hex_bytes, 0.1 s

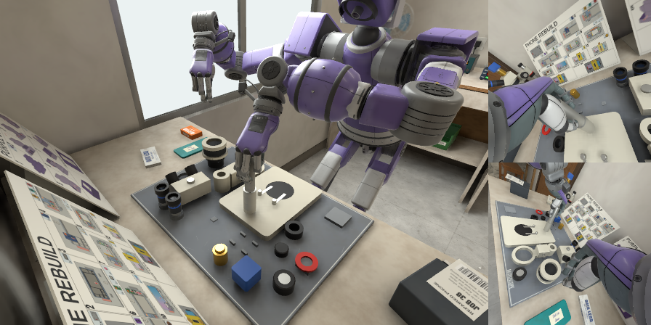R -117 296 820, 0 100 0, -10 0 -99, 4, tips 15 37 125, 24 56 125, 6 57 125, -10 40 66. L 9 366 510, -1 100 1, 43 0 90, 23, tips 15 -28 125, 23 -66 126, 6 -66 125, -10 -40 66. Base. Camera 514, -1 55 83, 100 1 0

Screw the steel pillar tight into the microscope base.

800800800800800800F468008008008008008008008008008008008007FB7FE8058037FE611D1A8037ED7F38007F67F38007ED7F1800800800800800800
